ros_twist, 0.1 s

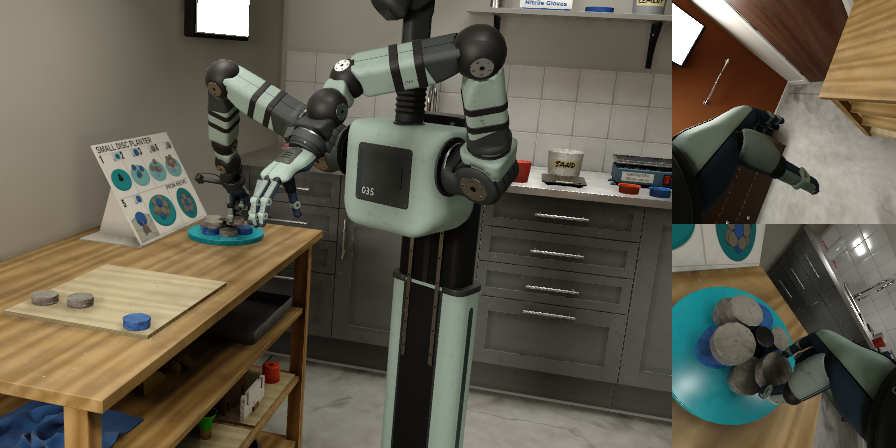R -3 -636 67, 0 2 -100, -86 -51 -1, 31, tips 12 9 105, 12 67 105, 6 38 53, -9 36 46. L 516 84 278, 0 0 -100, -100 0 0, 81, tips 13 10 103, 18 -89 104, 3 -89 105, -11 -90 102. Base. Camera 1334 951 549, -73 -65 -23, -68 73 6

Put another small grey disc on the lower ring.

right_twist: {linear: {x: 0.002, y: -0.014, z: -0.041}, angular: {x: 0.00, y: 0.00, z: 0.00}}
right_gripper: {position: 0.016}
right_thumb: {thumb_x: 0.000, thumb_y: 0.000, thumb_z: 0.000}
right_index: {index_x: 0.000, index_y: 0.000, index_z: 0.000}
right_middle: {middle_x: 0.000, middle_y: 0.000, middle_z: 0.000}
right_ring: {ring_x: 0.000, ring_y: 0.000, ring_z: 0.000}
left_twist: {linear: {x: 0.000, y: 0.000, z: 0.000}, angular: {x: 0.00, y: 0.00, z: 0.00}}
left_gripper: {position: 0.081}
left_thumb: {thumb_x: 0.000, thumb_y: 0.000, thumb_z: 0.000}
left_index: {index_x: 0.000, index_y: 0.000, index_z: 0.000}
left_middle: {middle_x: 0.000, middle_y: 0.000, middle_z: 0.000}
left_ring: {ring_x: 0.000, ring_y: 0.000, ring_z: 0.000}
cmd_vel: {linear: {x: 0.000, y: 0.000}, angular: {z: 0.00}}
